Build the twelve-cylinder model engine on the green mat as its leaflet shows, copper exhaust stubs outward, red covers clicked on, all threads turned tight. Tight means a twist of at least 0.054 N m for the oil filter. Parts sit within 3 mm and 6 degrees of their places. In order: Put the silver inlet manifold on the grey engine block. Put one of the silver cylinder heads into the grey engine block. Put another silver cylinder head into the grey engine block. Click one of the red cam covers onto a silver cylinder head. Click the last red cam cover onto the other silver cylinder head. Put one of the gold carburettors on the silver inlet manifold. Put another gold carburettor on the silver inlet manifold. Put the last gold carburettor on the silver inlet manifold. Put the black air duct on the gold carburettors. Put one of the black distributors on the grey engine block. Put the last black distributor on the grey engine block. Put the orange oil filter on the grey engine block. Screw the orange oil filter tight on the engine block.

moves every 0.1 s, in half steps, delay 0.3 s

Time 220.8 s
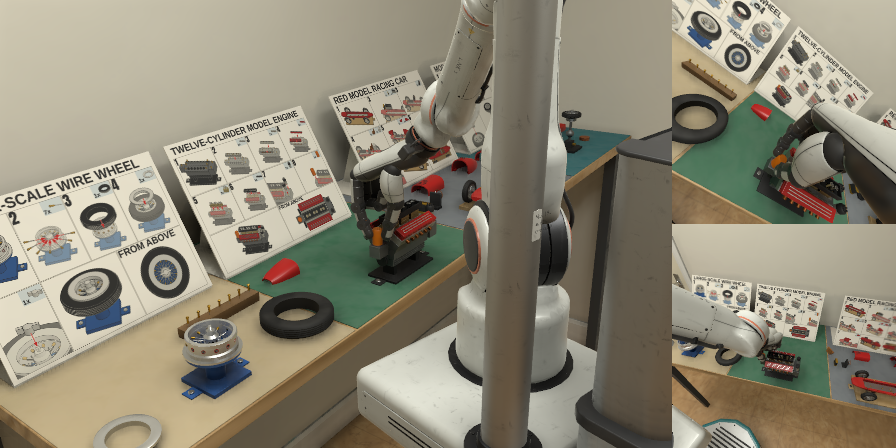C522 R515628559496600502422496563000t515549678i533579678m509563598r486559588l469558579e555503460

Rt505515495
Rt500500499i498501500
Rt499497499i499504500
Rt498496499i499505500
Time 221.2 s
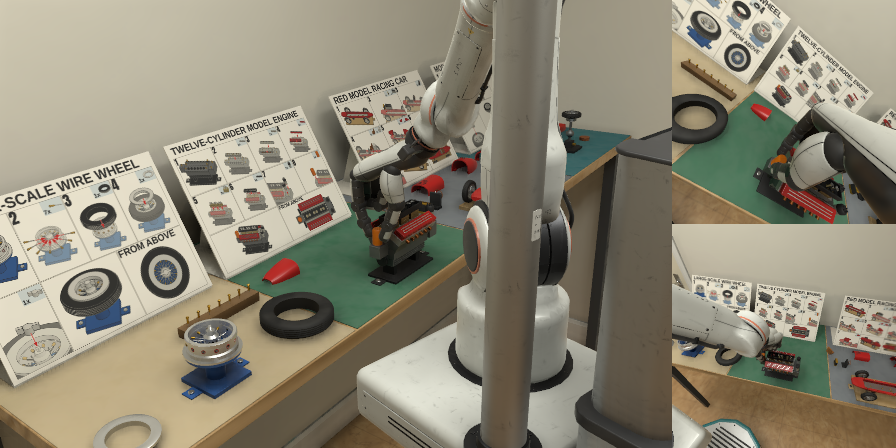C522 R515629559496600502422496563004t525548677i524583678m509563598r486559588l469558579e555503461

Rt494498500i503503500
Rt488501500i509500500
Rt484505500i514496500
Rt486508500i513493500
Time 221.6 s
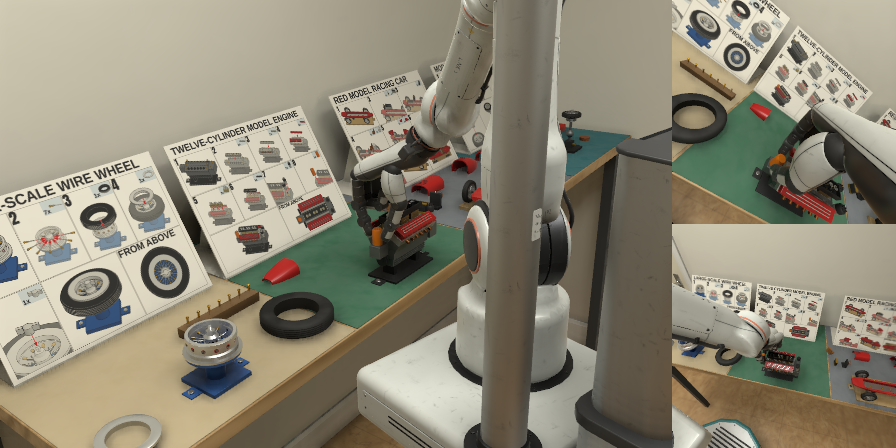C522 R515629560496600502422496563009t524544676i522587678m509563598r486559588l469558579e555503461

Rt492509499i506492499
Rt498511498i498490498
Rt504514497i494487496
Rt507511498i495491498
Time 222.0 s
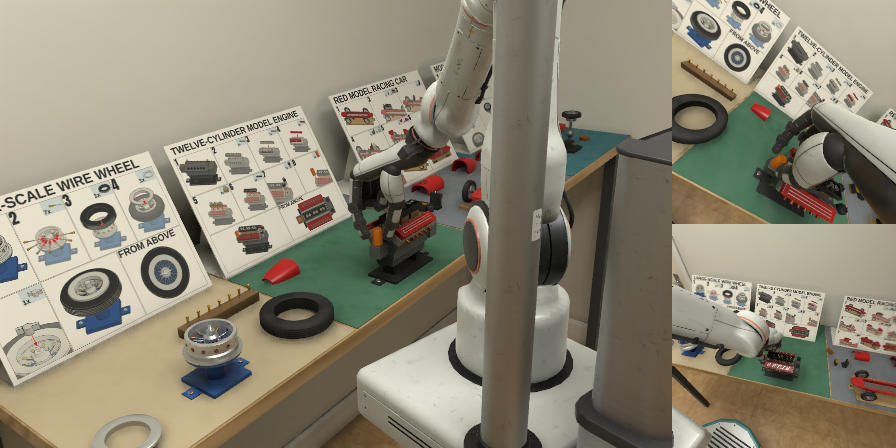C522 R515629559496600502422496563003t512549677i538582678m509563598r486559588l469558579e555503460

R500500504
Rt507511497i495493497
Rt508511496i495493496
Rt509512496i494492496
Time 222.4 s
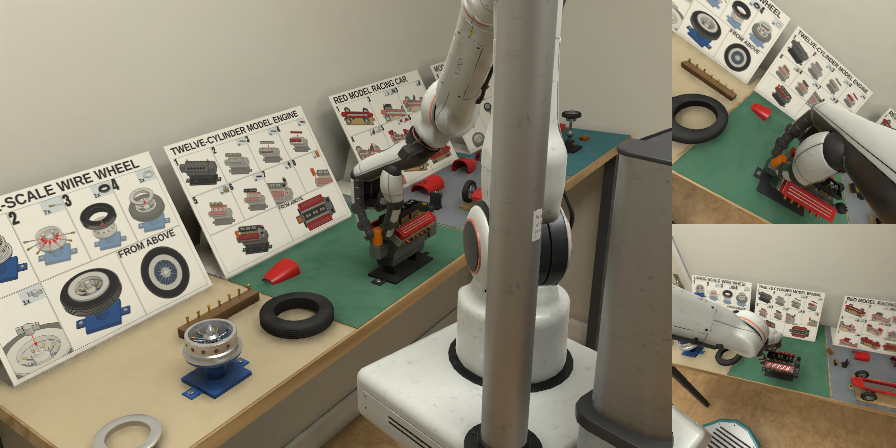C522 R515628559496600502422496563000t513550678i535576678m509563598r486559588l469558579e555503460

Rt509513495i494491495
Rt509514495i494490496
Rt508515495i496489496
Rt506515495i497488496
